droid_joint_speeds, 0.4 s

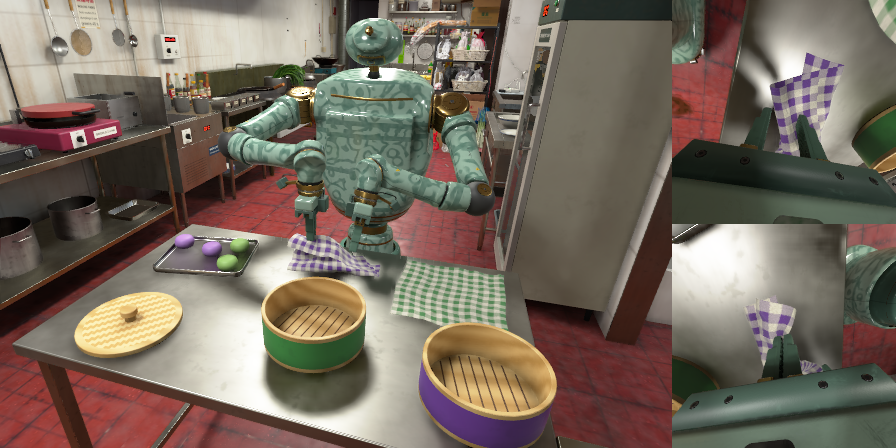R joints 86 24 -83 98 115 -114 19, 484 -77 81, -1 0 -100, -100 -1 1, 2. L joints 61 23 -72 118 80 -118 40, 440 30 44, 32 -14 -94, 94 19 29, 36. Torso joints 275. Base. Camera 1389 233 554, -88 -24 -42, -26 96 1

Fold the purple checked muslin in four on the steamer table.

[0.00, 0.00, 0.00, 0.00, 0.00, 0.00, 0.00, 0.95, -0.21, -0.05, -0.11, 0.08, -0.75, 0.24, 0.11, 0.67, 0.000, 0.000, 0.000, 0.000]
